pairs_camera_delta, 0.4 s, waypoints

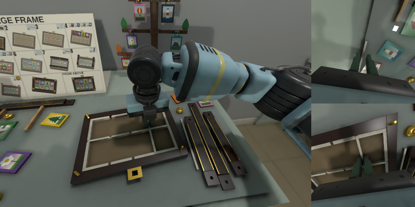R -24 68 417, -1 71 70, 97 -16 17, 9. L -611 162 302, 1 71 70, 99 -9 8, 18. Base. Camera 375, 0 -71 -70

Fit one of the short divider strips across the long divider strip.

R: position x=+0 y=-15 z=-13 rotation rx=-0.2 ry=+0.1 rz=+0.0 grip=+6 | L: position x=+0 y=+15 z=+21 grip=-1 | base forward=+0 left=+0 turn_left=+0.0
